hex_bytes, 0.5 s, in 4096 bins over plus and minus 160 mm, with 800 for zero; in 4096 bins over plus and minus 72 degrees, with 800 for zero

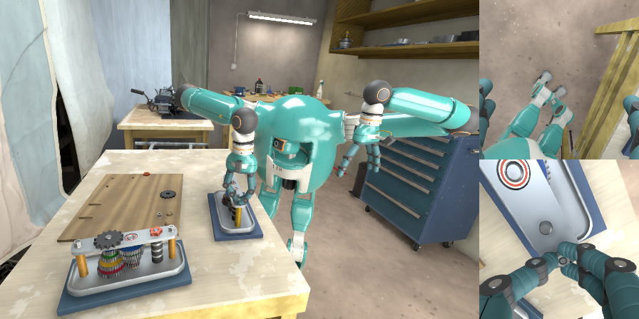R 24 377 659, 0 100 -1, 97 0 -24, 0, tips 0 -9 146, 12 7 146, -12 9 147. L 394 286 727, 1 100 0, -90 0 -43, 126, tips 0 75 145, 12 -74 147, -12 -74 147. Base. Camera 503, 3 36 93, 100 -7 0

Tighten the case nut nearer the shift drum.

820816803802802E0DFFF800800800800800800800800800800800800800800800000800800800800800800800800800800800800
